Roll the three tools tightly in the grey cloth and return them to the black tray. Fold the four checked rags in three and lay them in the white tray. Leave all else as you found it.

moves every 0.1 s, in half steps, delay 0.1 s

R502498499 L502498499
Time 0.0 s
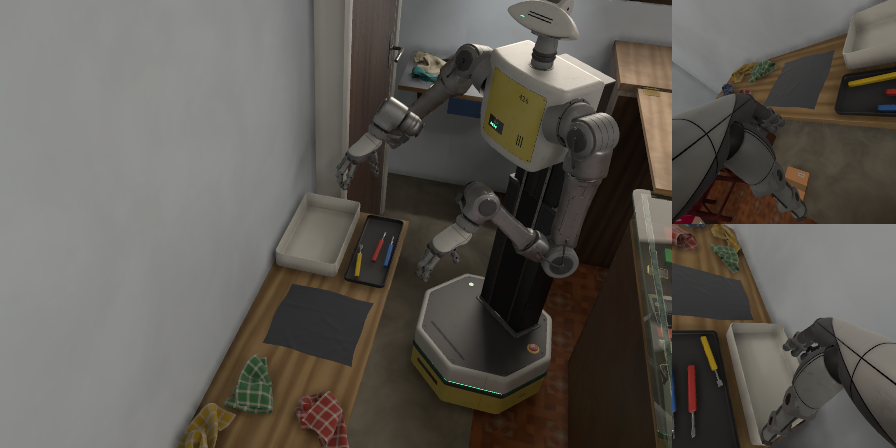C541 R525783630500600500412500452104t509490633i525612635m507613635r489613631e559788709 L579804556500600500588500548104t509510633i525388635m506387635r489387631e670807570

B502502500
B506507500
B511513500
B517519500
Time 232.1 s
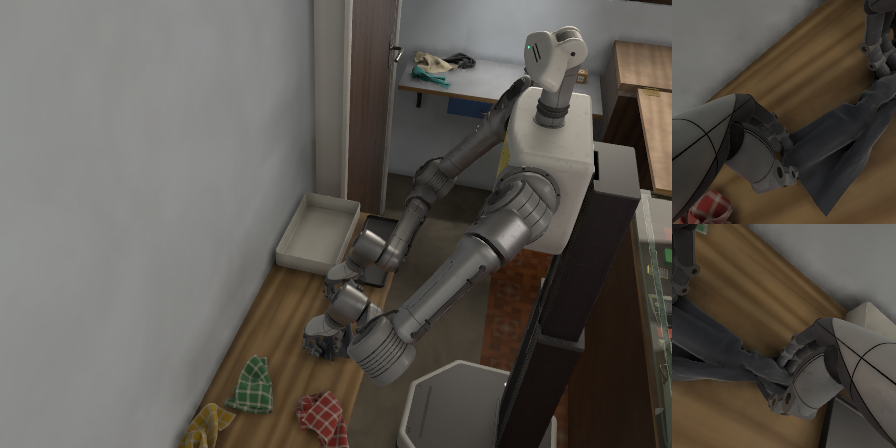C541 R512835549522597493407523528039t514523634i525578635m506579635r489579632e581771615 L501834506522597494593477472026t515473634i524434633m507426635r488425631e527732427

R505500505i499501500 Li502482504
R509500510 Li503480504
R512500515 Li503479504
R513500517 Li503477504
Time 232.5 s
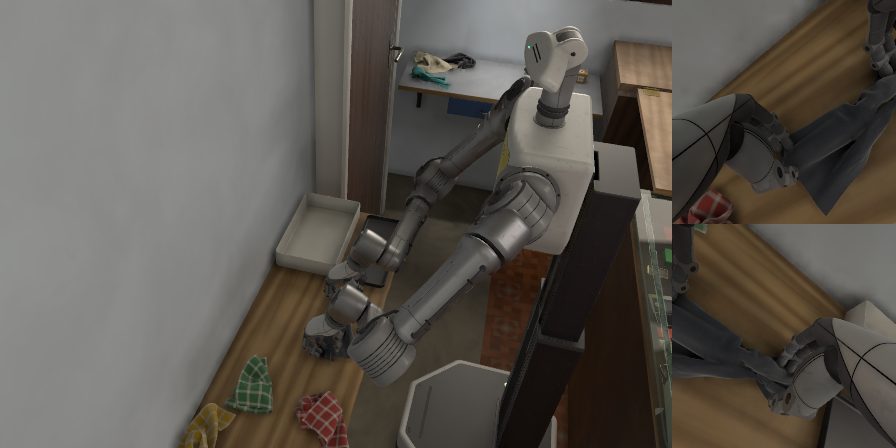C541 R513835550522597493407523528039t514523634i524579635m506579635r489579632e582771616 L501834506522597494593477472026t515473634i524434633m507426635r488425631e528732427

R515500517i500500501 Li503476504
R515500517 Li503475504
R513500519i501500500 Li503473504
R513502519 Li503472504
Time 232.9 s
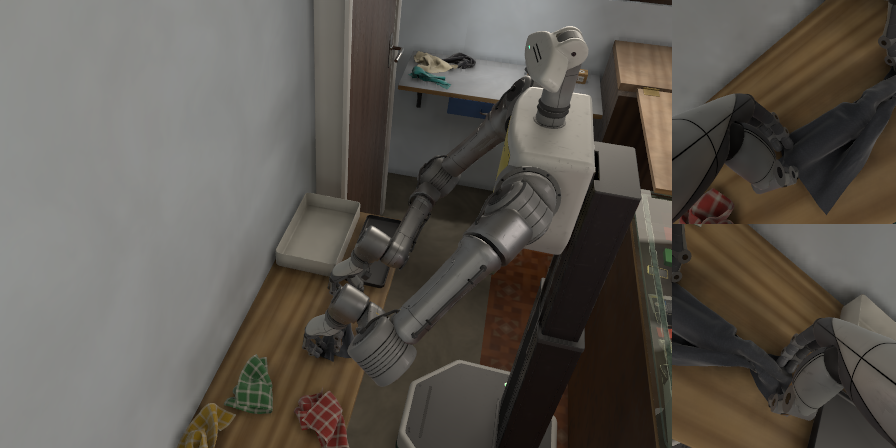C541 R516835553522597493407523528039t514523634i524579636m506579635r489579632e584772619 L501834506522597494593477472027t515473634i524433634m507426635r488425631e528732427

R513502517 Li504471503
R510500514 Li504471503
R507500511 Li504470502
R504500507 Li504469502
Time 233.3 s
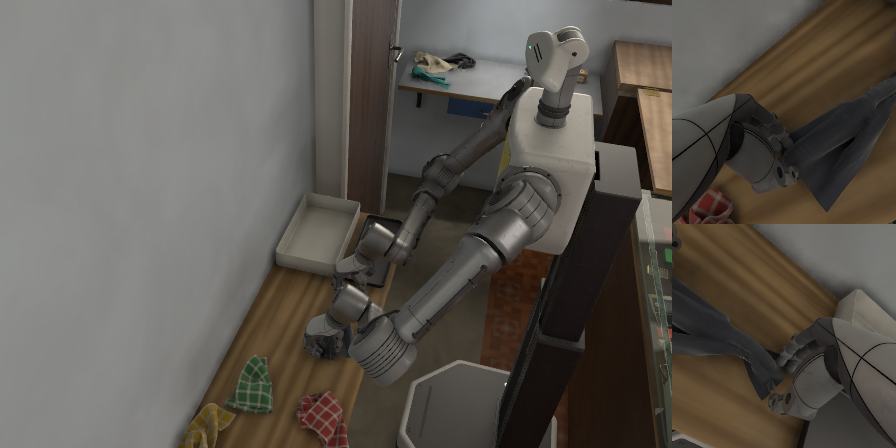C541 R519835556522597493407523528039t514523634i525579635m506579635r489579632e587772623 L501834505522597494593477472027t515473634i524432634m507426635r488425631e528732427

Li504468502
Ri499500500
hold
Li504471502
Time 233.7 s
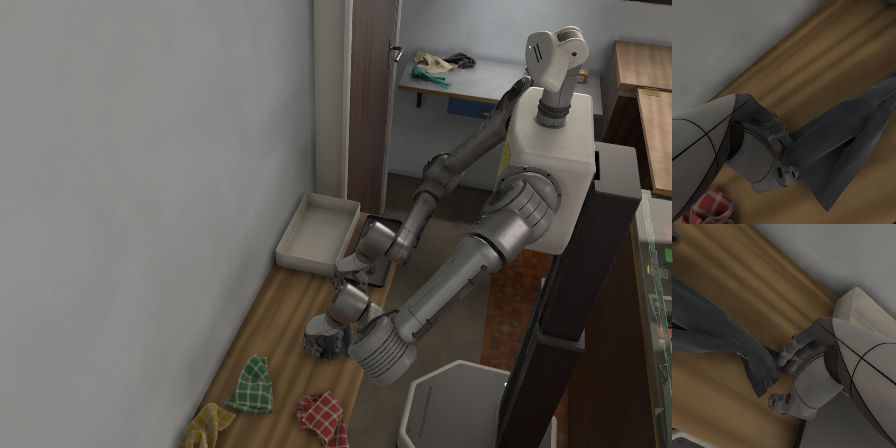C541 R519835557522597493407523528039t514523634i525579635m506579635r489579632e587772623 L501833506522597494593477472029t515473634i525428634m507426635r488425631e527732427

hold
Li503475502
R500502500 Li503476502
Li503477502
